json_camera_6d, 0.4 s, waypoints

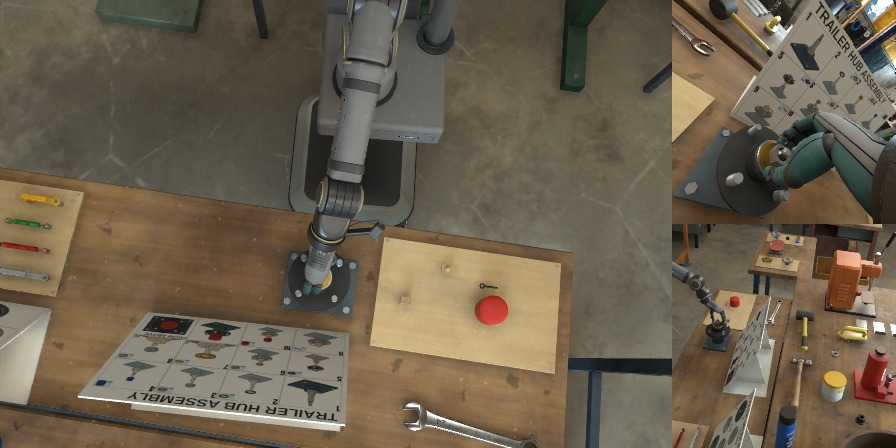R -28 95 1058, 0 21 98, -43 88 -19, 32, tips 13 17 104, 18 62 105, 3 62 105. Base. Camera 1172, 1 -23 -97
{"arm": {"position": [-0.028, 0.095, 1.058], "rotation": [0.904, 0.419, -0.087, -0.428, 0.883, -0.191], "gripper": 0.032, "thumb": [0.013, 0.017, 0.104], "index": [0.018, 0.062, 0.105], "middle": [0.003, 0.062, 0.105]}, "base": [0.000, 0.000, 0.000]}

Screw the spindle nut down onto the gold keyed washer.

{"arm": {"position": [-0.031, 0.096, 1.055], "rotation": [0.906, -0.410, 0.105, 0.423, 0.883, -0.204], "gripper": 0.032, "thumb": [0.013, 0.016, 0.104], "index": [0.018, 0.062, 0.105], "middle": [0.003, 0.062, 0.105]}, "base": [0.000, 0.000, 0.000]}
